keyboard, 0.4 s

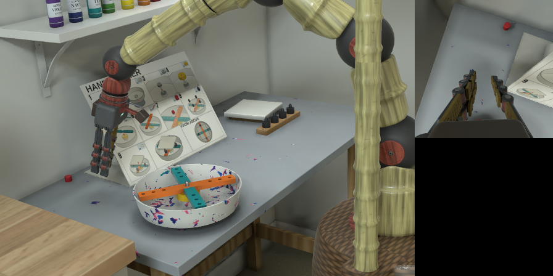R -309 607 1472, -28 96 11, 30 -2 95, 32. Base. Camera 703, -3 35 93, 100 8 0

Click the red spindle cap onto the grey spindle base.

> a71 f27 w58 i1 e16
